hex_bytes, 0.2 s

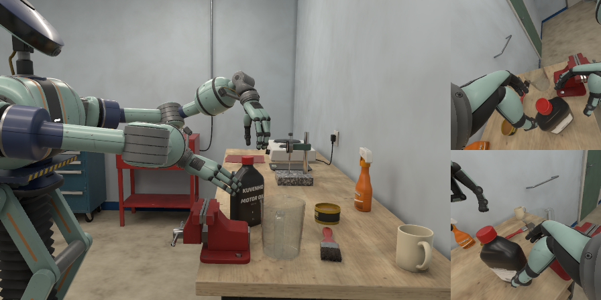R 7 285 1111, 61 65 45, 59 0 -80, 91, tips 15 -6 124, 21 99 125, 4 100 125, -12 101 122. L 93 172 1165, 0 100 1, -45 -1 89, 62, tips 15 -8 125, 23 -85 125, 7 -86 125, -10 -40 66. Camera 439, 0 16 99, 100 0 0

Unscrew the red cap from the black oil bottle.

83E8119798008008001A98008398078007DD8078008008008007C780081D80980C800800800583800800800800800800800800800800800800
